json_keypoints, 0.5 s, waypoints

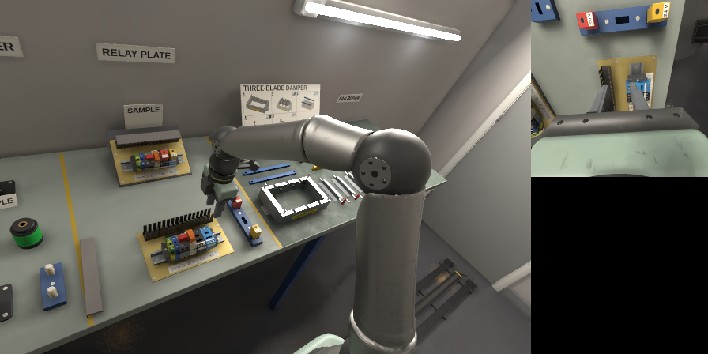R 534 77 105, 0 0 -100, -100 1 0, 37. Camera 95 368 696, 54 -55 -64, -51 -82 26
{"arm": {"points": [533.1, 76.8, 224.7, 562.3, 77.0, 104.8, 504.9, 77.3, 104.6]}}

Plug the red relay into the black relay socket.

{"arm": {"points": [576.9, -30.1, 207.3, 609.6, -30.3, 87.4, 545.2, -29.9, 87.2]}}
